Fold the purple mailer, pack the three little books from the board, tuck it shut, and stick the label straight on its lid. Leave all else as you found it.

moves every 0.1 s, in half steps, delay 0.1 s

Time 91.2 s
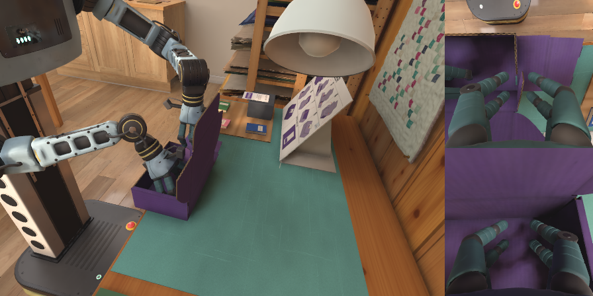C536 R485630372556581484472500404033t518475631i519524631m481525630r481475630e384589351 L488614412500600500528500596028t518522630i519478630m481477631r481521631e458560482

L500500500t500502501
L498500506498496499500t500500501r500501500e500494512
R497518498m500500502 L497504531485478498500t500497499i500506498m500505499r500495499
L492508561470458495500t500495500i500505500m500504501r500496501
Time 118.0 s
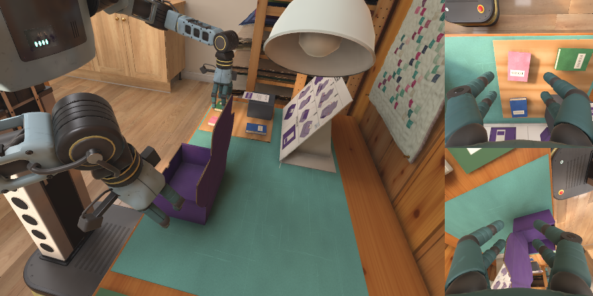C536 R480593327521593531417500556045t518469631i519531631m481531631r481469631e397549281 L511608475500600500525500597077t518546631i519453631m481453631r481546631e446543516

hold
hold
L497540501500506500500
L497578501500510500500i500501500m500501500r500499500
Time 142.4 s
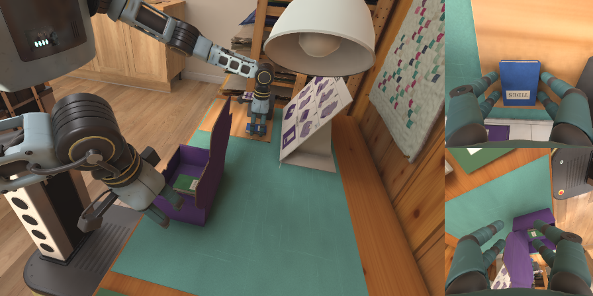C536 R480593327521593531417500556045t518469631i519531631m481531631r481469631e397549281 L548631466503600500516500599066t518542631i519460631m481460631r481540631e474554475

L497502501501500498500
Lt500494500i500505500m500506500r500494500
Lt500489500m500511500r500489500
Li500505500
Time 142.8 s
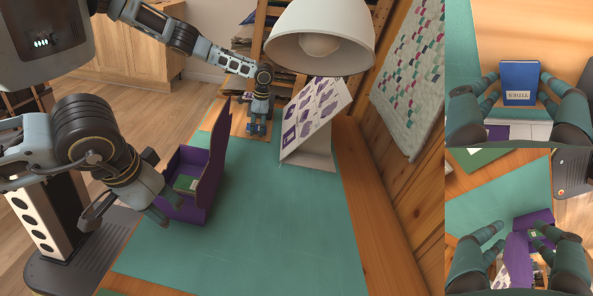C536 R480593327521593531417500556045t518469631i519531631m481531631r481469631e397549281 L548631466503600500516500599064t518540631i519460631m481460631r481540631e474554475

Lt500495500i500505500m500505500r500495500
Lt500501500i500505501m500499500r500501500
Lt500501500i500505501
Lt500496499i500505500m500505499r500495499
Lt500491499i500513499m500514498r500486498
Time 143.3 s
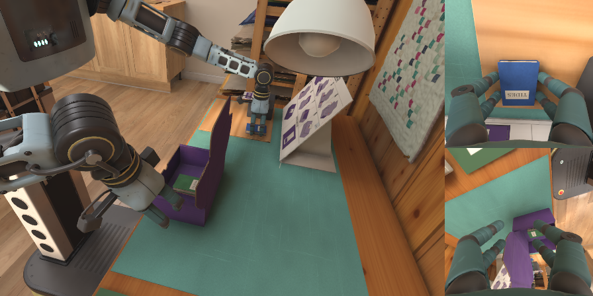C536 R479593327521593531417500556045t518469631i519531631m481531631r481469631e397549281 L548631466503600500516500599058t518536631i519463631m481463631r481536631e474554475

Lt500486498i500520497m500521496r500478496
Lt500487498i500522496m500523496r500479496
Li500522496m500523495
Li500521496
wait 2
L498482503501500503500
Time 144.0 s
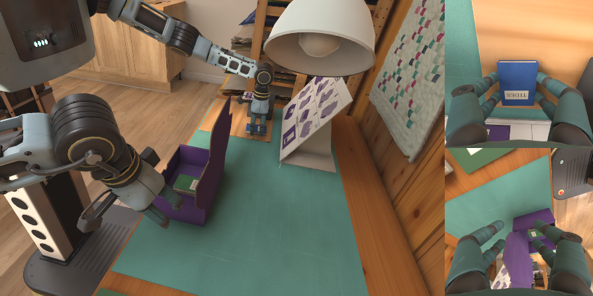C536 R479593327521593531417500556045t518469631i519531631m481531631r481469631e397549281 L548631466503600500516500599053t518533631i519464631m481464631r481533631e474554475

L498460503501500506500
L495432497
L487412491501500503500
L475396487e485480561
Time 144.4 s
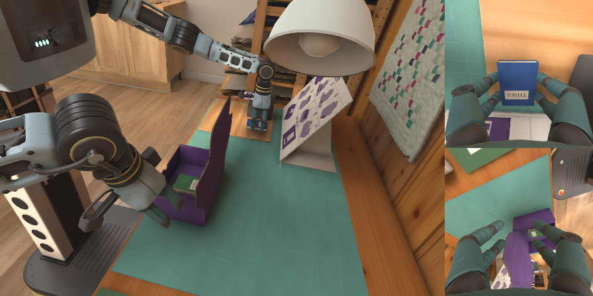C536 R480593327521593531417500556045t518469631i519531631m481531631r481469631e397549281 L548624466501600500516500599053t518533631i519464631m481464631r481533631e474553477

L469392485
L474420488
hold
L494486498
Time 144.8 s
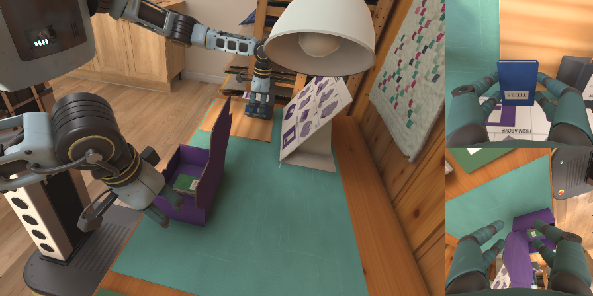C536 R479593327521593531417500556045t518469631i519531631m481531631r481469631e397549281 L544609464501600501516499599053t518533631i519464631m481464631r481533631e471550488

hold
hold
hold
hold
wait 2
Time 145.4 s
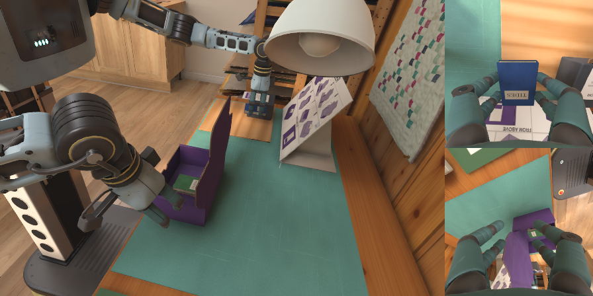C536 R480593327521593531417500556045t518469631i519531631m481531631r481469631e397549281 L544608464500600500516500599053t518533631i519464631m481464631r481533631e471549488

hold
L456494484
L413492466500502500500
L380490450
L374490441499504502500
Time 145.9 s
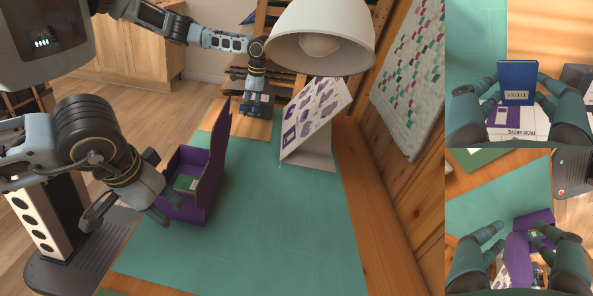C536 R480593327521593531417500556045t518469631i519531631m481531631r481469631e397549281 L536607460501600500517499599053t518533631i519464631m481464631r481533631e468551492

L378492431
L383492423499504502500
L391494414
L397494405499504502500
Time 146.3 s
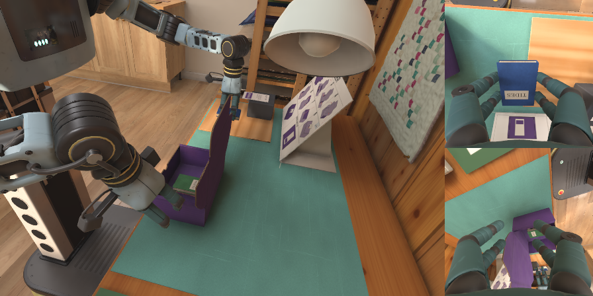C536 R480593327521593531417500556045t518469631i519531631m481531631r481469631e397549281 L515606448501600500519499598053t518533631i519464631m481464631r481533631e460553501

L409496397
L421498390498504503500
L439498380
L450500373499504502500
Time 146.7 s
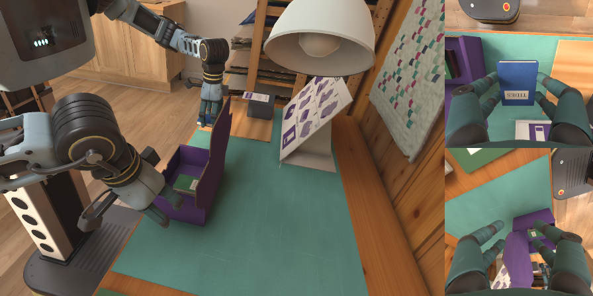C536 R480593327521593531417500556045t518469631i519531631m481531631r481469631e397549281 L500605431501600500520500598053t518533631i519464631m481464631r481533631e459557497

L461502368
L466502367500504500500
L471502367
L474504370
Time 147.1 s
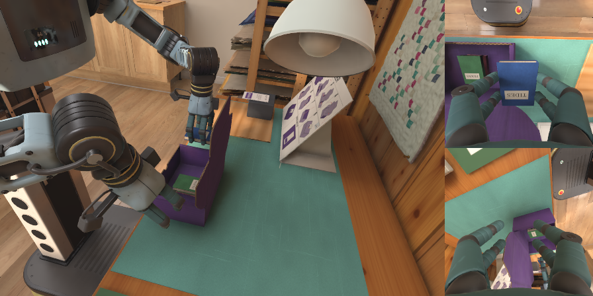C536 R480593327521593531417500556045t518469631i519531631m481531631r481469631e397549281 L494606408500600501522499597053t518533631i519464631m481464631r481533631e465563480

L478510379498502499500
L481520393
L487544413
L490570434
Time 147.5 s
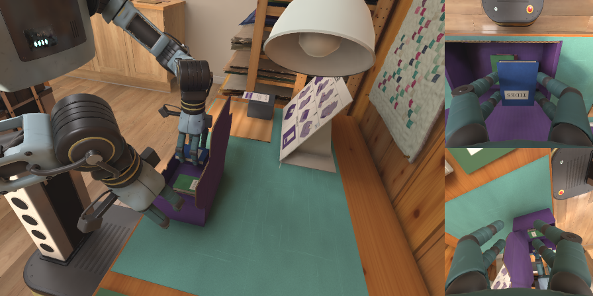C536 R480593327521593531417500556045t518469631i519531631m481531631r481469631e397549281 L490608387500600501523499597053t518533631i519464631m481464631r481533631e468565461

L493576460
L496568481
L498554496
L501540503
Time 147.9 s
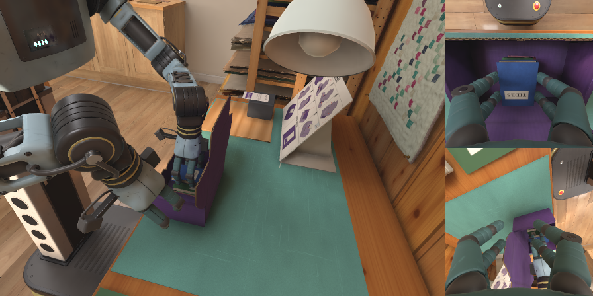C536 R480593327521593531417500556045t518469631i519531631m481531631r481469631e397549281 L489620380500600501523499597053t518533631i519464631m481464631r481533631e466568453

L498526503
L498514503t500491499i500516498m500517497r500485497
L499506502t500497500i500505500m500506500r500495500
Lt500501500i500499500m500499500r500501500
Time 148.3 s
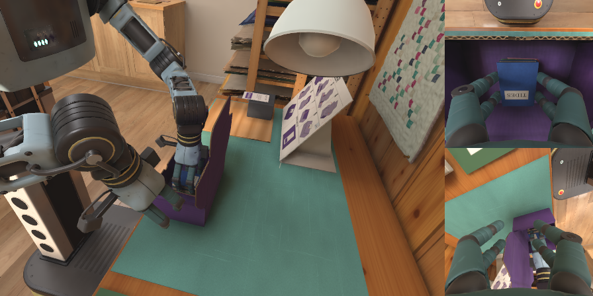C536 R480593327521593531417500556045t518469631i519531631m481531631r481469631e397549281 L489625380500600500523500597053t518533631i519464631m481464631r481533631e464569453

Lt500503500i500497500m500497500r500503500
Lt500505500i500495500m500495500r500505500
Lt500510500i500491500m500491500r500510500
Lt500508500i500494500m500494500r500508500
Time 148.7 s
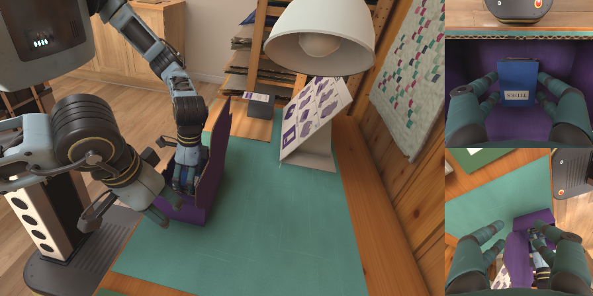C536 R480593327521593531417500556045t518469631i519531631m481531631r481469631e397549281 L489625380500600500523500597061t518537631i519460631m481461631r481537631e464569453

Lt500504500i500498500m500497500r500505500
hold
Lm500501500
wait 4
L500500504
hold
hold
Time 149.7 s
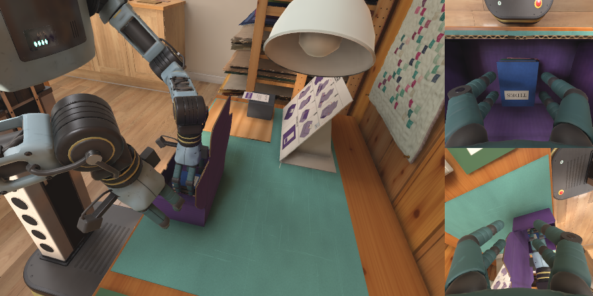C536 R480593327521593531417500556045t518469631i519531631m481531631r481469631e397549281 L489625380500600500523500597070t518543631i519457631m481457631r481543631e464569453

hold
R509494494502492494500 L499450502
R521492485502486489500 L499404502500502500500i500501500r500499500
R533488478504480483500 L500370504500508500500
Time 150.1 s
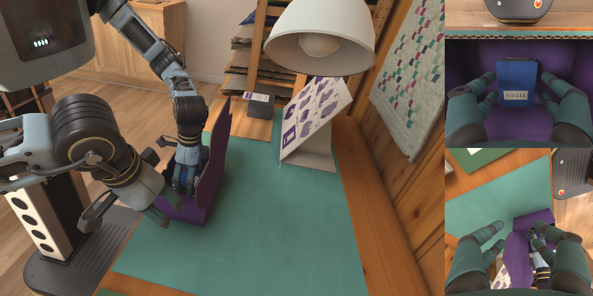C536 R480593327522592532416501555045t518469631i519531631m481531631r481469631e397549281 L489624380500600500523500597070t518543631i519457631m481457631r481543631e464569453

R537488476502478482500 L500368512500516500500e544450509
R537486476502478482500 L502374523500536500500t500494500i500509500m500509500r500491500e558426525
R536488478502480482500 L505384534502556501500t500495500i500505500m500505500r500496500e565404539
R532490483502482485500 L505396541501572503500t500495500i500508500m500507500r500493500e561394546
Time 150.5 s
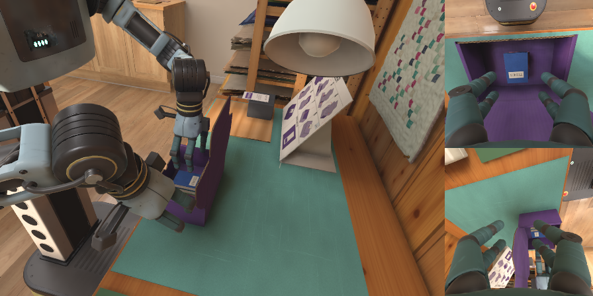C536 R486591323526589536411508544045t518469631i519531631m481531631r481469631e399549282 L490602382501600499532500595068t518542631i519458631m481458631r481541631e471561455

R530492486504486486500 L505406541501580503500t500488499i500518498m500517498r500483498e550392544
R528492489503488488500 L505412537501582503500t500496500i500506500m500506500r500494500e537404535
R529494492502492489500 L508414529502582501500t500489498i500515497m500515497r500485497e528408527
R528496497501494491500 L514410519502582501500t500502501i500495501m500496501r500504501e521416511
